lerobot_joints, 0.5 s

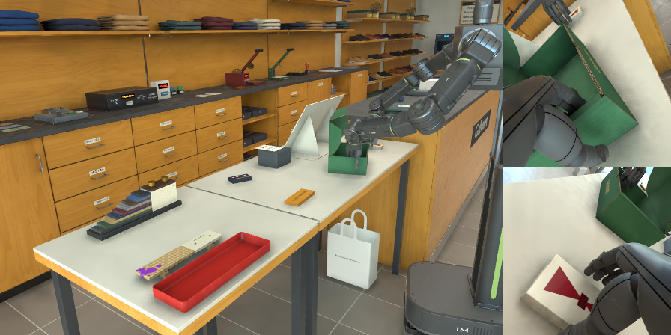R joints 49 57 -91 66 136 -47 -106, 441 -336 826, 1 3 -100, 18 98 3, 69, tips 13 0 105, 18 80 106, 3 83 105, -11 84 102, -23 80 90. L joints 33 36 -56 79 83 -55 -65, 470 127 847, 0 -2 -100, -10 99 -2, 33, tips 13 -16 104, 18 -61 105, 4 -63 105, -10 -62 102, -23 -64 92. Torso joints 860. Base. Camera 298 1811 1372, 34 -89 -31, -94 -35 -3
{"right_j1.pos": 49.4, "right_j2.pos": 57.3, "right_j3.pos": -91.2, "right_j4.pos": 65.8, "right_j5.pos": 136.5, "right_j6.pos": -46.5, "right_j7.pos": -106.0, "right_grip.pos": 86, "right_thumb_x.pos": 12.8, "right_thumb_y.pos": -0.5, "right_thumb_z.pos": 104.5, "right_index_x.pos": 17.9, "right_index_y.pos": 79.6, "right_index_z.pos": 105.6, "right_middle_x.pos": 3.3, "right_middle_y.pos": 82.8, "right_middle_z.pos": 105.1, "right_ring_x.pos": -10.8, "right_ring_y.pos": 83.9, "right_ring_z.pos": 102.5, "right_little_x.pos": -22.7, "right_little_y.pos": 79.6, "right_little_z.pos": 89.9, "left_j1.pos": 33.1, "left_j2.pos": 35.5, "left_j3.pos": -56.0, "left_j4.pos": 78.9, "left_j5.pos": 83.2, "left_j6.pos": -55.2, "left_j7.pos": -64.6, "left_grip.pos": 41, "left_thumb_x.pos": 12.9, "left_thumb_y.pos": -16.4, "left_thumb_z.pos": 104.4, "left_index_x.pos": 17.5, "left_index_y.pos": -61.4, "left_index_z.pos": 105.2, "left_middle_x.pos": 3.7, "left_middle_y.pos": -63.3, "left_middle_z.pos": 104.9, "left_ring_x.pos": -10.5, "left_ring_y.pos": -62.2, "left_ring_z.pos": 102.0, "left_little_x.pos": -23.4, "left_little_y.pos": -63.6, "left_little_z.pos": 91.6, "t1.pos": 859.7, "forward.pos": 0.0, "left.pos": 0.0, "turn_left.pos": 0.0}

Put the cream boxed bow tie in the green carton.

{"right_j1.pos": 47.7, "right_j2.pos": 55.2, "right_j3.pos": -90.3, "right_j4.pos": 62.4, "right_j5.pos": 137.1, "right_j6.pos": -46.8, "right_j7.pos": -108.0, "right_grip.pos": 64, "right_thumb_x.pos": 12.8, "right_thumb_y.pos": 8.9, "right_thumb_z.pos": 104.5, "right_index_x.pos": 17.9, "right_index_y.pos": 71.2, "right_index_z.pos": 105.4, "right_middle_x.pos": 3.3, "right_middle_y.pos": 73.1, "right_middle_z.pos": 105.1, "right_ring_x.pos": -10.7, "right_ring_y.pos": 76.1, "right_ring_z.pos": 102.4, "right_little_x.pos": -23.5, "right_little_y.pos": 70.4, "right_little_z.pos": 91.5, "left_j1.pos": 33.1, "left_j2.pos": 35.5, "left_j3.pos": -56.0, "left_j4.pos": 78.9, "left_j5.pos": 83.3, "left_j6.pos": -55.2, "left_j7.pos": -64.6, "left_grip.pos": 22, "left_thumb_x.pos": 12.9, "left_thumb_y.pos": -23.8, "left_thumb_z.pos": 104.5, "left_index_x.pos": 17.5, "left_index_y.pos": -51.7, "left_index_z.pos": 105.2, "left_middle_x.pos": 3.8, "left_middle_y.pos": -54.4, "left_middle_z.pos": 105.2, "left_ring_x.pos": -10.5, "left_ring_y.pos": -52.5, "left_ring_z.pos": 102.0, "left_little_x.pos": -23.5, "left_little_y.pos": -53.5, "left_little_z.pos": 91.6, "t1.pos": 859.8, "forward.pos": -0.1, "left.pos": 0.1, "turn_left.pos": 0.0}
